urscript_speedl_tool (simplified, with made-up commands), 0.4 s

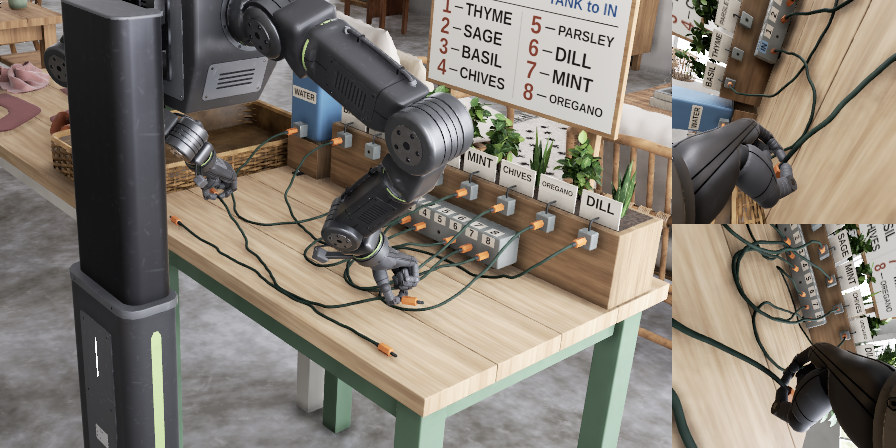R 144 777 1471, 34 91 -23, 55 1 84, 0, tips 15 32 90, 17 47 91, 6 38 52, -8 35 47, -18 35 43. L -227 778 1925, -23 91 34, -84 -1 -54, 0, tips 15 -32 90, 16 -47 91, 5 -38 53, -8 -35 47, -18 -35 42. Base. Camera 826, 2 39 92, 100 -4 0

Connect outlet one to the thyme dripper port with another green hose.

right: speedl(in_tool([0.009, 0.206, -0.079, -0.13, -0.06, -0.49]), a=5)
right: rq_move(255)
right: set_thumb([0.000, 0.004, -0.003])
right: set_index([0.001, -0.005, -0.002])
right: set_middle([0.000, 0.000, 0.000])
right: set_ring([0.001, 0.003, -0.002])
right: set_little([0.000, 0.000, 0.000])
left: speedl(in_tool([-0.031, -0.208, -0.063, 0.15, -0.06, 0.53]), a=5)
left: rq_move(255)
left: set_thumb([0.001, -0.011, -0.008])
left: set_index([0.002, 0.009, -0.008])
left: set_middle([0.000, 0.000, 0.000])
left: set_ring([0.000, -0.003, -0.001])
left: set_little([0.000, 0.000, 0.000])
set_base([0.000, 0.000, 0.000])
